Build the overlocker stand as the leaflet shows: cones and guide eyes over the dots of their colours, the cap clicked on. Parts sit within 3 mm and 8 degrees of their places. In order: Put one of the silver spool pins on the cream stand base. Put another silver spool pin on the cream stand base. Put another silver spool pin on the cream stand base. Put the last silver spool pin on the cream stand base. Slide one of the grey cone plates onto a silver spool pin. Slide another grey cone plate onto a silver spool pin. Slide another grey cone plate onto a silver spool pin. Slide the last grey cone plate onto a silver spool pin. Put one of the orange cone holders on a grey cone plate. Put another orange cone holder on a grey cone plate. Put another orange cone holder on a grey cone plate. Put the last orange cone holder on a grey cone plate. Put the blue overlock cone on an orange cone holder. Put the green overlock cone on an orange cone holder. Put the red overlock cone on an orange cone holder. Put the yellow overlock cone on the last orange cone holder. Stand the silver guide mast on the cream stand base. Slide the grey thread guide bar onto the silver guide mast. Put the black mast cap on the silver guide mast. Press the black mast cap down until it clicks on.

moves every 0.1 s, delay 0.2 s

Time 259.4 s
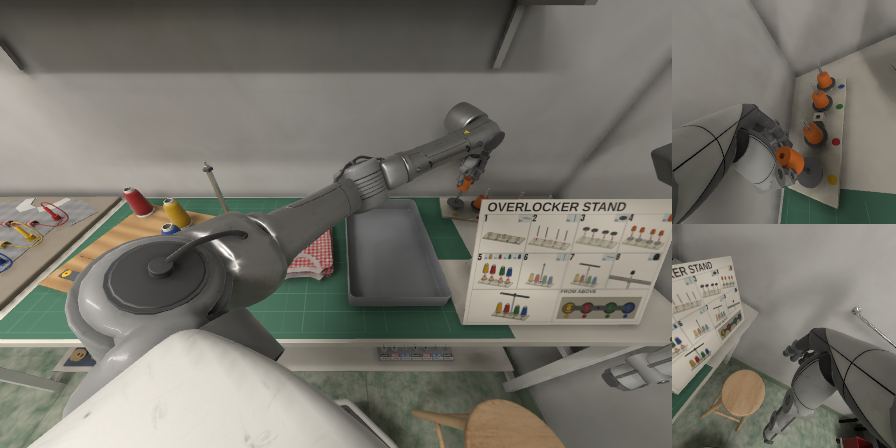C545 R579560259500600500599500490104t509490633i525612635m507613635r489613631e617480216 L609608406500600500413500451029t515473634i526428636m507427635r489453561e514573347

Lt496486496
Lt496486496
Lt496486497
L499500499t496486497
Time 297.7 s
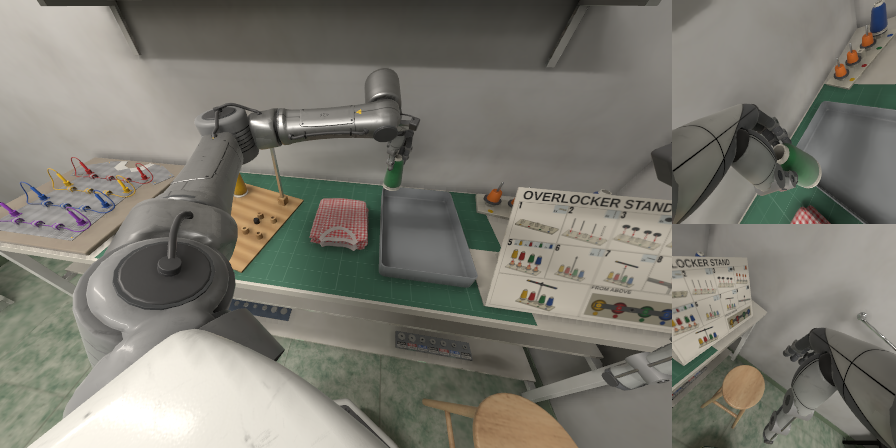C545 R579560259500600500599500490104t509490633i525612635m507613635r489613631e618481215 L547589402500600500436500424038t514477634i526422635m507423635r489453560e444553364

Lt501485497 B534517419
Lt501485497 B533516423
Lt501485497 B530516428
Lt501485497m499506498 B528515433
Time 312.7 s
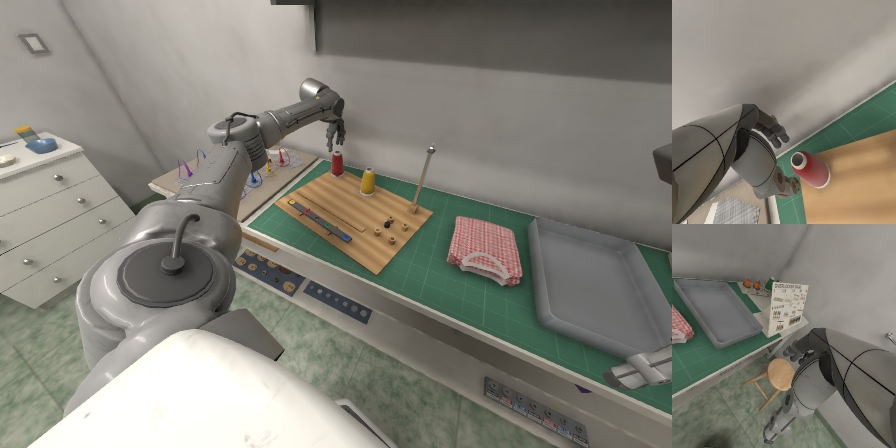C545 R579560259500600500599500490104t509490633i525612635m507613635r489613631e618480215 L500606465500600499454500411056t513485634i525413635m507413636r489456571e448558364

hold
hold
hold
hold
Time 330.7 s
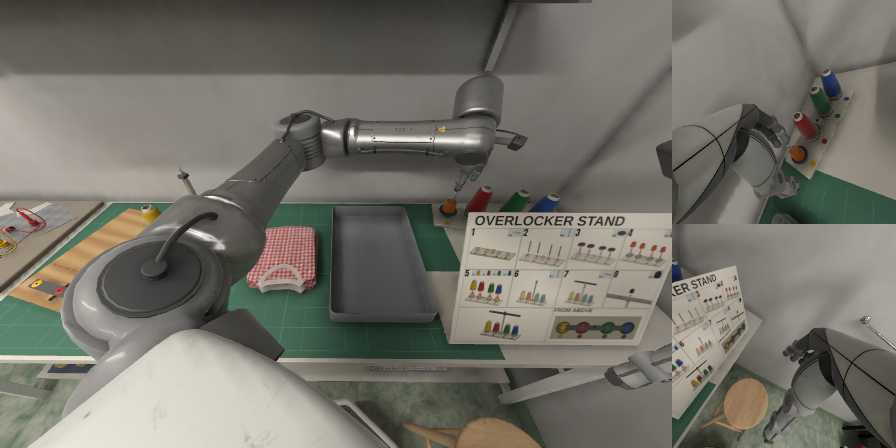C545 R579560259500600500599500490104t509490633i525612635m507613635r489613631e617480215 L583586371501600500431501428055t513485634i526414635m507413635r489457571e478556364

L492507494
hold
hold
hold
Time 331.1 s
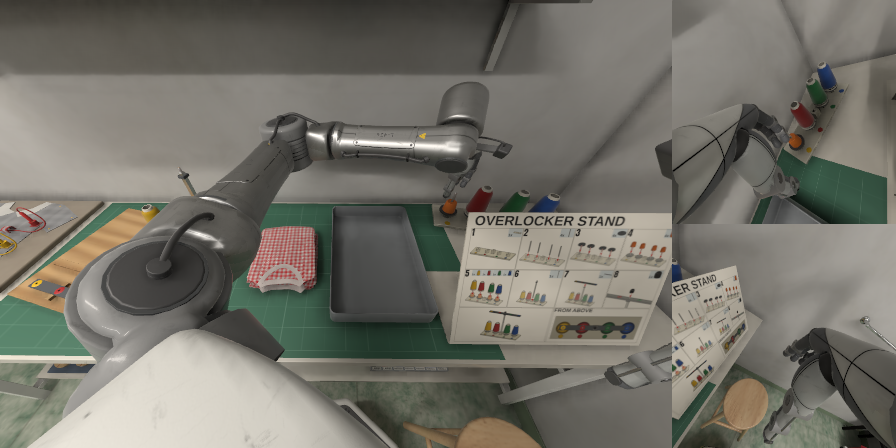C545 R579560259500600500599500490104t509490633i525612635m507613635r489613631e617480215 L578588368501600500431500428055t513485634i526414635m507413635r489457571e474557365

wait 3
L500499499
hold
L500499499
hold
hold
B498501503
B493503511
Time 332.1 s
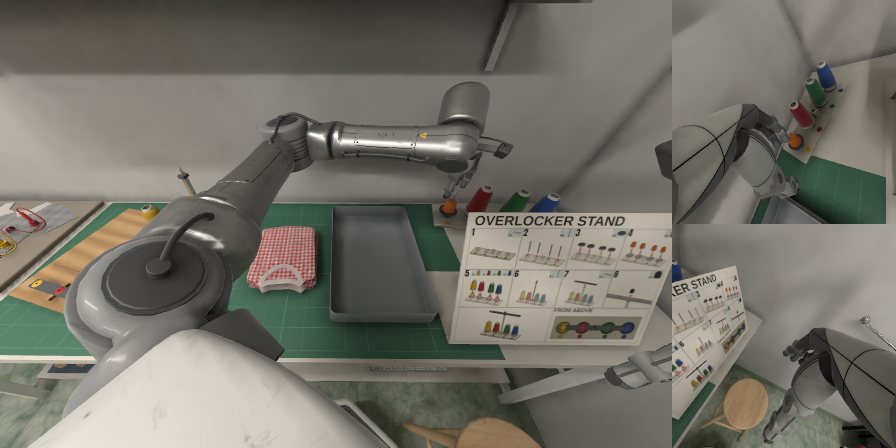C545 R579560259500600500599500490104t509490633i525612635m507613635r489613631e617480215 L579588368500600499431500428055t513485634i526414635m507413635r489457571e474557365

B484506523
B475509535
B467511546
B460513556
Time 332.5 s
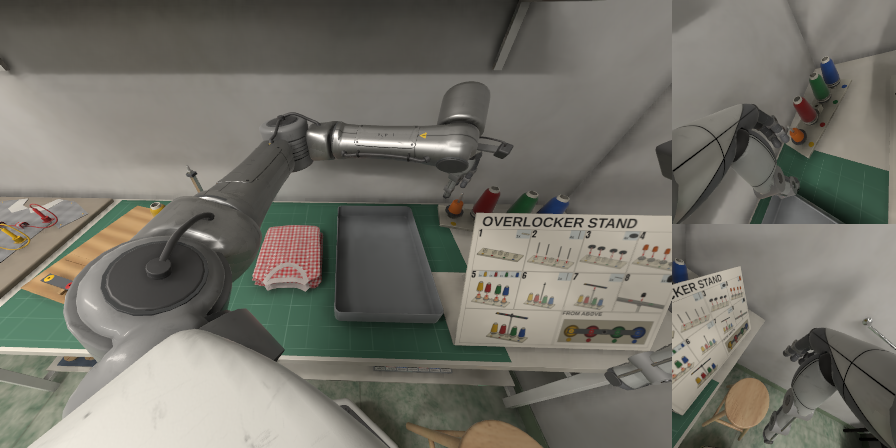C545 R578560259500600500599500490104t509490633i525612635m507613635r489613631e614480216 L578589368500600499431499428055t513485634i526414635m507413635r489457571e469557363

B453515565
B448517572
B445517577
L499499499 B443518581
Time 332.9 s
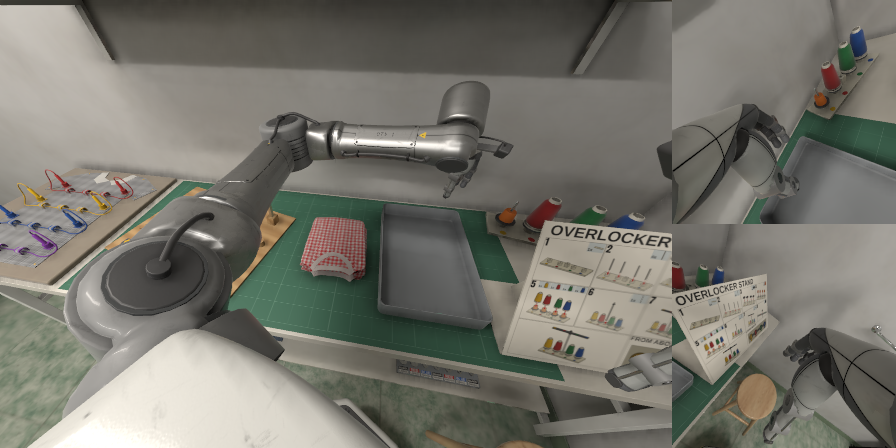C545 R579560258500600500599500490104t509490633i525612635m507613635r489613631e614480217 L578588368500600499431500428055t513485634i526414635m507413635r489457571e467557362

B443518582
B443518580
B445517577
B449516572
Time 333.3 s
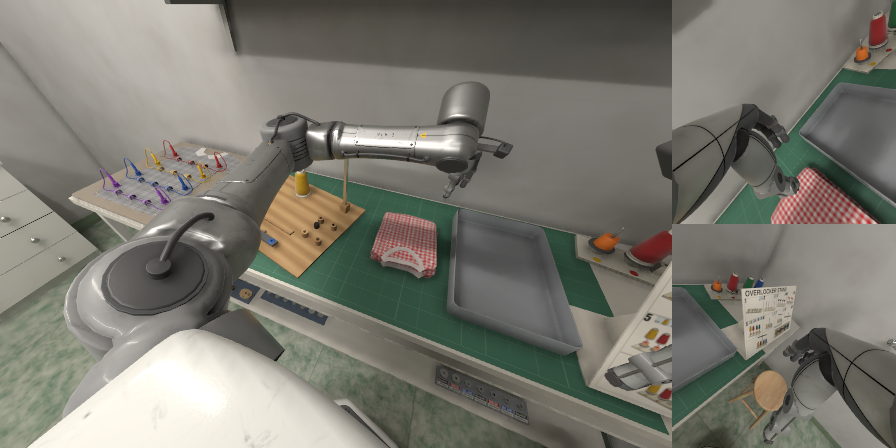C545 R579560259500600500599500490104t509490633i525612635m507613635r489613631e615480217 L579588368501600499431500428055t513485634i526414635m507413635r489457571e467557362

B454515566
B459513557
B467511547
B475509536
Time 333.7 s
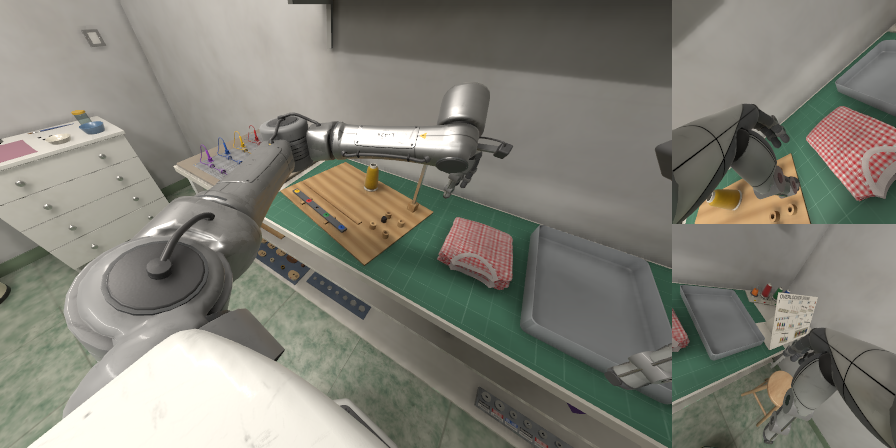C545 R579560259500600500599500490104t509490633i525612635m507613635r489613631e616480216 L579588368501600499431500428055t513485634i526414635m507413635r489457571e470557363

B484506524
B492503512
hold
hold
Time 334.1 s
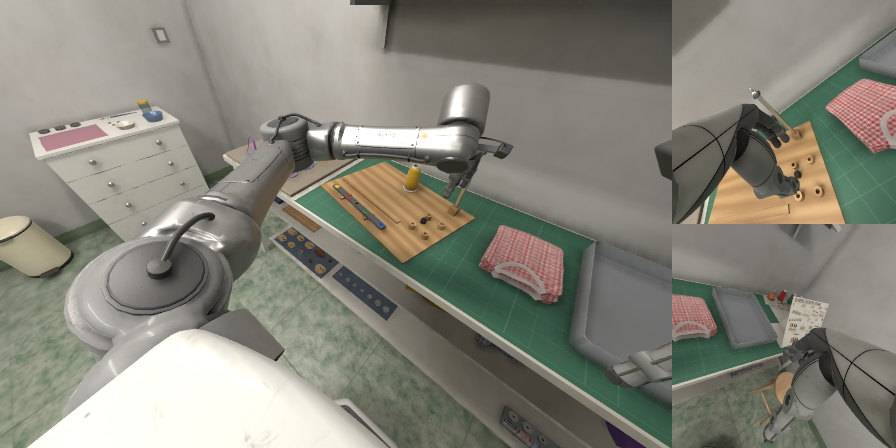C545 R580560259500600500599500490104t509490633i525612635m507613635r489613631e619481216 L579588369501600499431500428055t513485634i526414635m507413635r489457571e475557365

hold
hold
hold
hold
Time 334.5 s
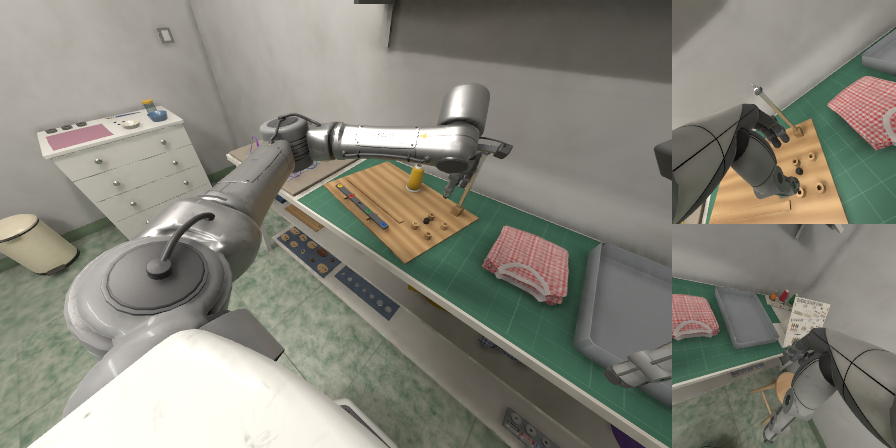C545 R579560259500600500599500490104t509490633i525612635m507613635r489613631e617480215 L579589368500600499431500428055t513485634i526414635m507413635r489457571e474557365

hold
L500494504
L500489510
L500491523500499500500
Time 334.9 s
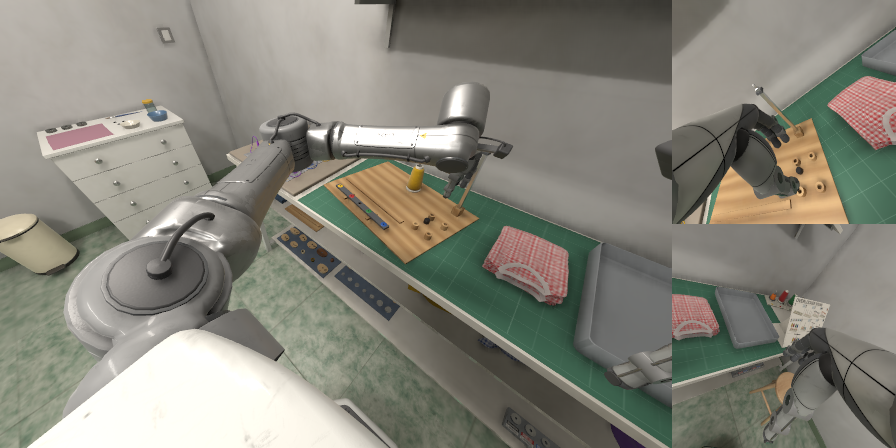C545 R579560259500600500599500490104t509490633i525612635m507613635r489613631e617480215 L579588369500600499431500428055t513485634i526414635m507413635r489457571e474557365

L500500535
L500507546501498500500
L500511552501497500500
L501512554
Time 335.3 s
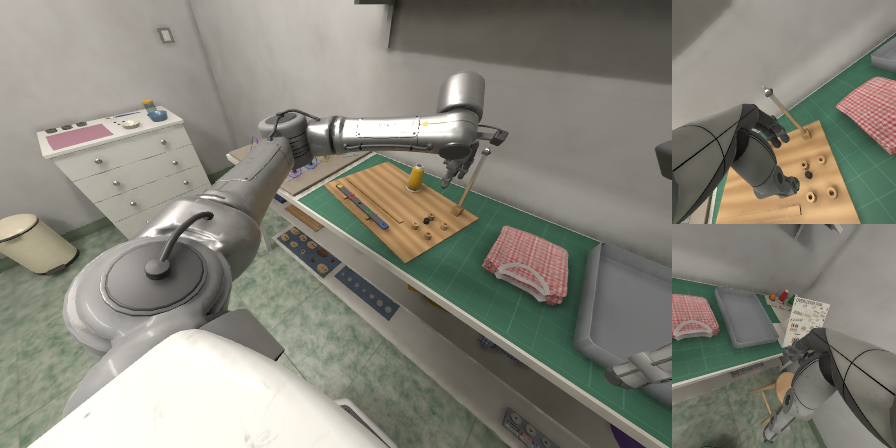C545 R579560259500600500599500490104t509490633i525612635m507613635r489613631e617480215 L579587380500600499432499427055t513485634i526414635m507413635r489457571e474556365

L501512554501498499500
L501512554501497499500e515502498
L500512555501497500500
L500512555502497500500
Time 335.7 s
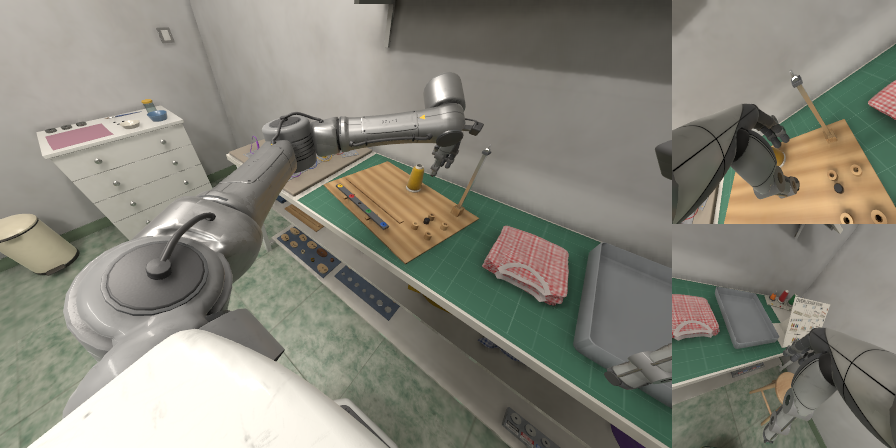C545 R579560259500600500599500490104t509490633i525612635m507613635r489613631e617480215 L579592403500600499434499425055t513485634i526414635m507413635r489457571e477557364

L501512554502497499500
L501514550
L501515544502498500500
L501517529
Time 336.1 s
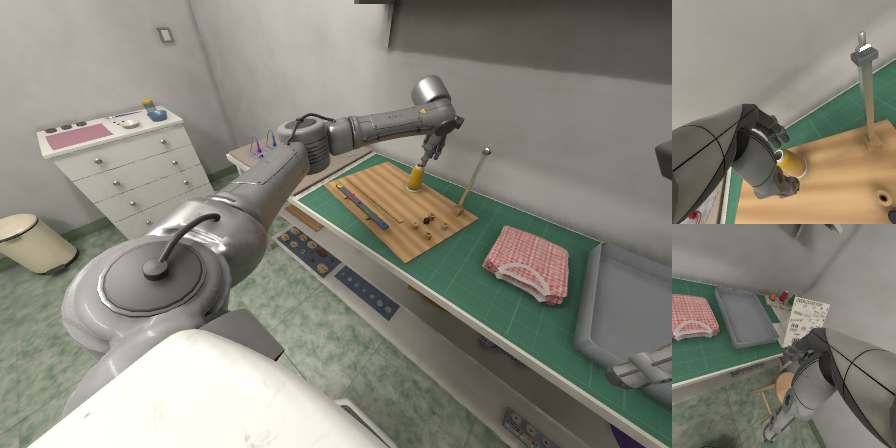C545 R579560259500600500599500490104t509490633i525612635m507613635r489613631e617480215 L580597426500600499437499422055t513485634i526414635m507413635r489457571e489558361

L500518515
L499513505
L499506500
L499501498
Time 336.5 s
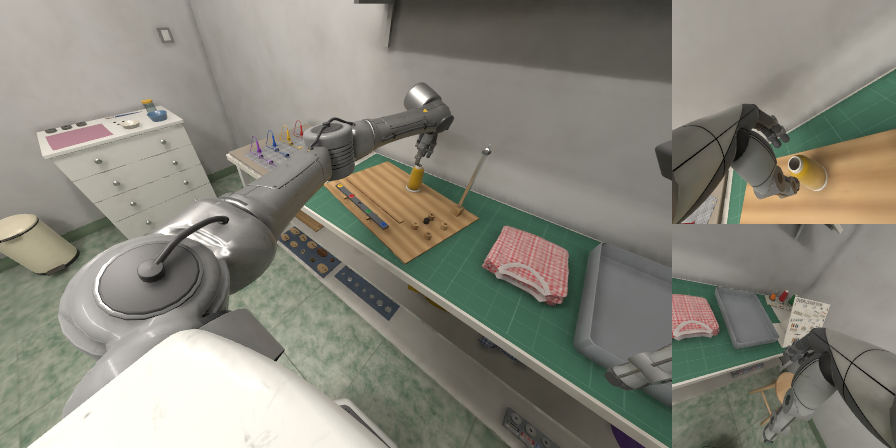C545 R579560259500600500599500490104t509490633i525612635m507613635r489613631e617480215 L580605437499600499438499421055t513485634i526414635m507413635r489457571e498559358

hold
hold
hold
hold
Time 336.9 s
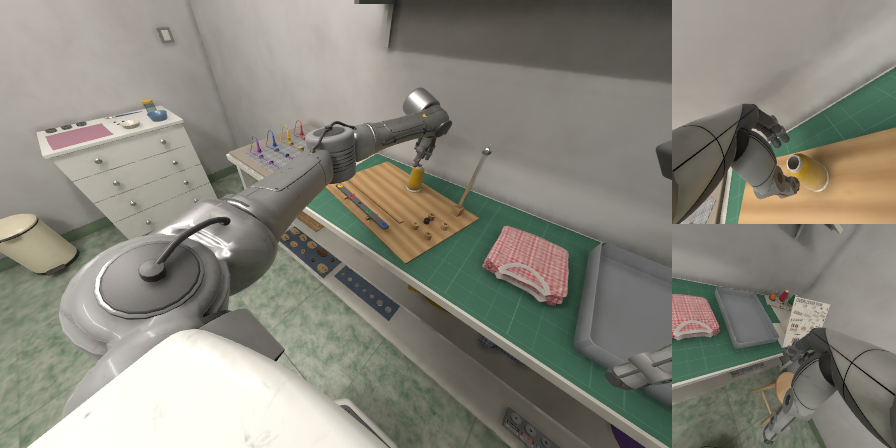C545 R579560259500600500599500490104t509490633i525612635m507613635r489613631e617480215 L580606437500600500438500421055t513485634i526414635m507413635r489457571e498560358

hold
L498498497
hold
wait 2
L499505498
